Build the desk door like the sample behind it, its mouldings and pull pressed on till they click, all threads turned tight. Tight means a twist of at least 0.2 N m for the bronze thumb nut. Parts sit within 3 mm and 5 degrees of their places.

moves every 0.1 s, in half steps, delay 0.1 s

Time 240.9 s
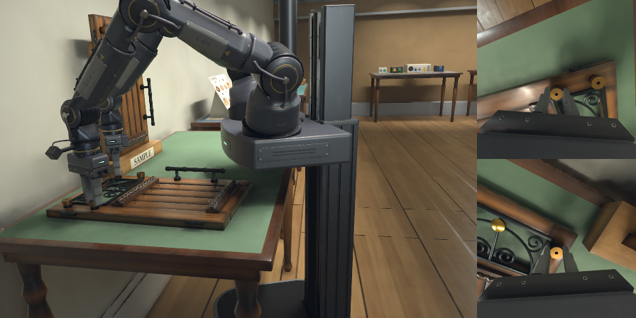C517 R399594539500600500471500596024e452477533 L404594475500600500419500558024e454479453

hold
R501500502500476500500 L502498501500476500500
R501500502500434500500 L502498501500434500500
R501498502500406500500 L502498501500406500500
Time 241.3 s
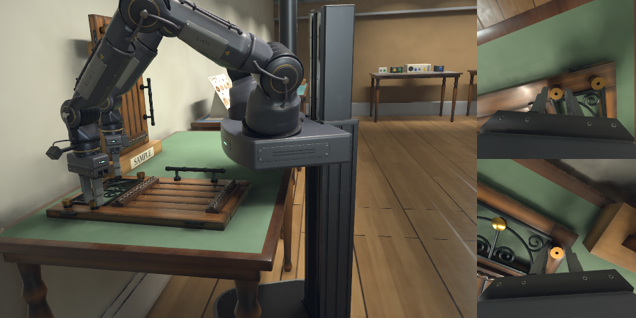C517 R399594538500600500464500593034e452477534 L404594475500600500415500553034e454478453

R501498502500398500500 L502498501500398500500
R501498502500394500500 L502498501500396500500
R502498501500392500500 L502498501500394500500
R502498501498394499500 L502498501500394500500
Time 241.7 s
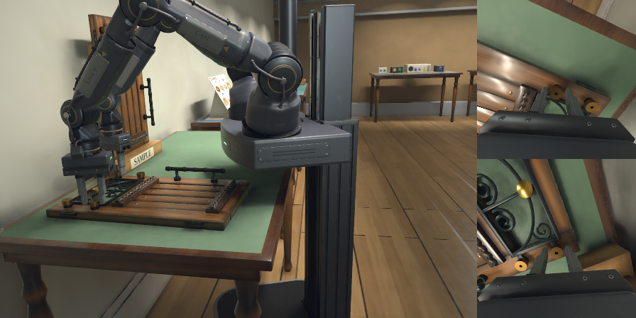C517 R399594539500600501411500545034e448474541 L404594475500600500401500483034e453475460

R501498502498394499500 L504498501500392500500
R501498502500396500500 L501498502500396500500
R502498501500396500500 L501498502500396500500
R502500501500396500500 L502498501500394500500
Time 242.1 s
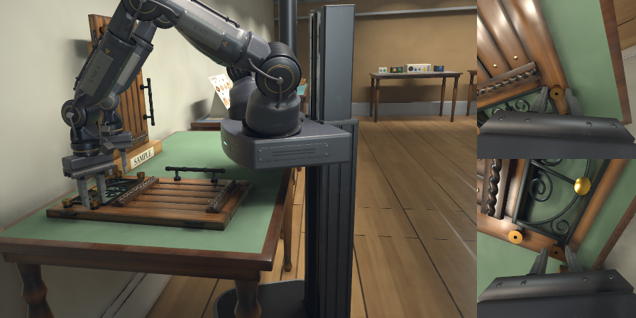C517 R399594539500600500405500468034e445472549 L404594475500600500443500418034e452473468

R501500502498398499500 L502500501501396498500
R502498501498394499500 L502500501501394498500
R502498501500394500500 L502498501500396500500
R502498501500394500500 L502496501498396501500
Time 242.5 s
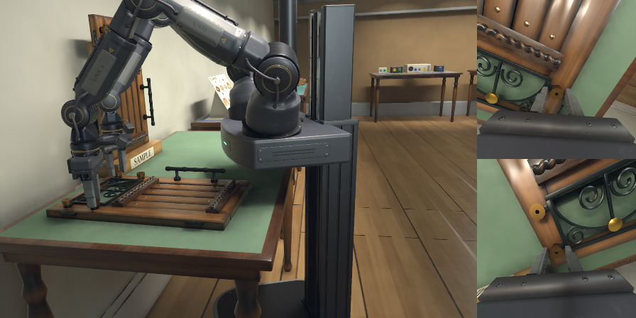C517 R399594539500600500455500411034e441471557 L404594475500600501518500402034e451472476

R502498501500394500500 L502498501498396499500
R502500501500396500500 L502500501500396500500
R502500501500396500500 L502498501500396500500
R502498501500396500500 L502498501500394500500
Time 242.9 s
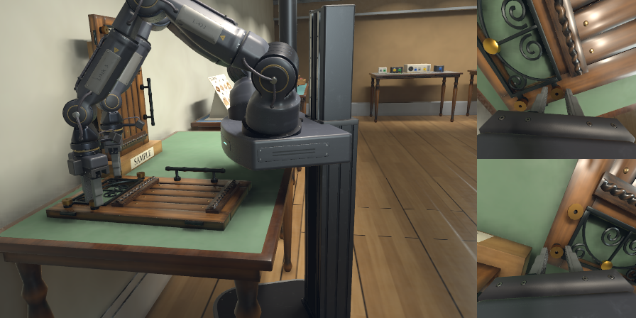C517 R399594539500600500532500405034e438472565 L404594475500600500582500443034e450472484

R502498501500396500500 L502498501499396502500
R502498501500418500500 L502498501499418502500
R502498501500460500500 L502498501500460500500
hold
